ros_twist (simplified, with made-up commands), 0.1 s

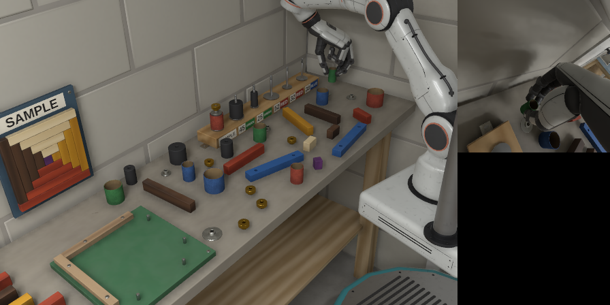R 651 -169 78, 0 1 -100, -67 -74 -1, 19, tips 22 46 176, 34 87 178, 9 86 178, -14 60 79, -31 59 72. Base. Camera -556 1070 832, 71 -46 -54, -57 -82 -5

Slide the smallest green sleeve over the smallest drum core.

twist: {linear: {x: -0.038, y: 0.163, z: 0.069}, angular: {x: 0.00, y: 0.00, z: 0.69}}
gripper: {position: 0.004}
thumb: {thumb_x: 0.000, thumb_y: 0.021, thumb_z: -0.010}
index: {index_x: 0.000, index_y: -0.010, index_z: 0.000}
middle: {middle_x: 0.000, middle_y: -0.010, middle_z: -0.010}
ring: {ring_x: 0.000, ring_y: 0.000, ring_z: 0.000}
little: {little_x: 0.000, little_y: 0.000, little_z: 0.000}
cmd_vel: {linear: {x: 0.000, y: 0.000}, angular: {z: 0.00}}
